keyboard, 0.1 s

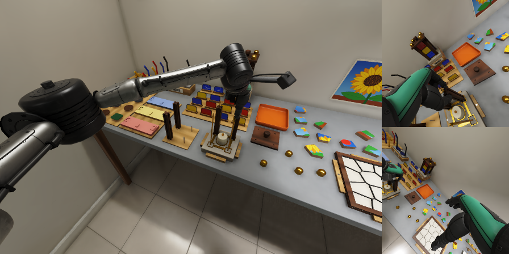R 410 44 188, 0 100 1, 16 -1 99, 96, tips 15 -12 123, 21 106 124, 4 106 125, -13 107 122, -28 104 102. L 150 312 403, 2 100 1, -42 2 -91, 5, tips 15 -33 124, 16 -59 125, 7 -45 63, -10 -43 56, -22 -42 51. Base. Head 9 33. Camera 462, -2 68 73, 100 3 0

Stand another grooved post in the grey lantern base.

L> thumb -1 15 5 index -2 -15 5
